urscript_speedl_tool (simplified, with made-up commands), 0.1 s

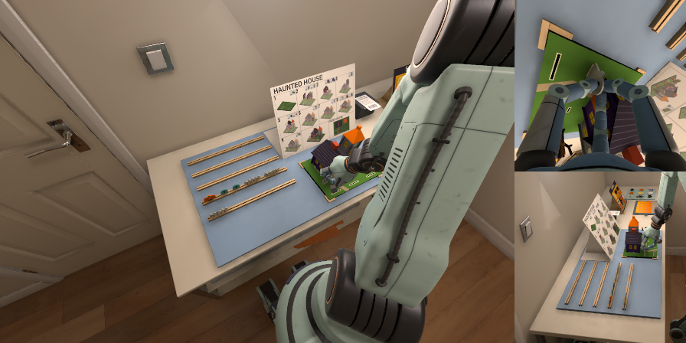R 278 643 429, -16 92 35, -42 -38 82, 8, tips 0 -13 146, 9 7 146, -9 6 146. Base. Camera 709, 0 82 57, 100 0 0

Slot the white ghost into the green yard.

speedl(in_tool([-0.003, 0.008, -0.036, 0.00, 0.00, 0.00]), a=5)
rq_move(213)
set_thumb([0.000, -0.022, -0.003])
set_index([0.000, 0.000, 0.000])
set_middle([0.000, 0.000, 0.000])
set_base([0.000, 0.000, 0.00])
